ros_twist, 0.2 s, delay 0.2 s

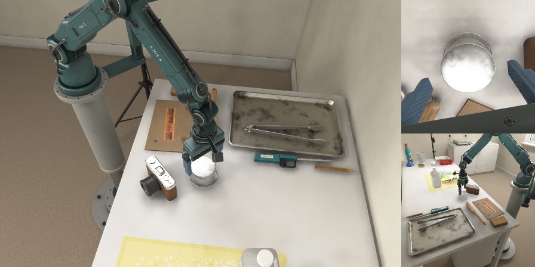R 459 162 88, 0 0 -100, 0 -100 0, 101. Camera 879 -166 883, -50 38 -78, 60 80 0

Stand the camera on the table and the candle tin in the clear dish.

twist: {linear: {x: -0.001, y: 0.000, z: 0.034}, angular: {x: 0.00, y: 0.00, z: 0.00}}
gripper: {position: 0.101}
